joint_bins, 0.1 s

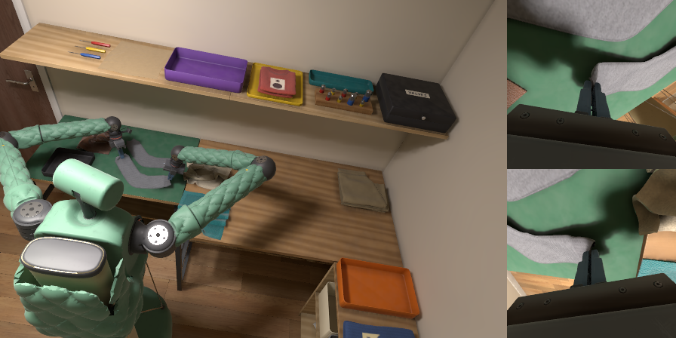R joints 108 47 -120 123 98 -56 62, 629 -131 61, -3 26 -97, 12 -96 -26, 3. L joints 85 47 -91 105 100 -84 8, 729 179 63, -20 -17 -96, -72 -64 26, 4. Torso joints 572. Base. Camera -589 -499 1547, 68 -5 -73, 9 -99 15

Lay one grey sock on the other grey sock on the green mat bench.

128 129 130 125 133 127 123 8 129 126 129 123 131 126 126 9 127 128 128 128
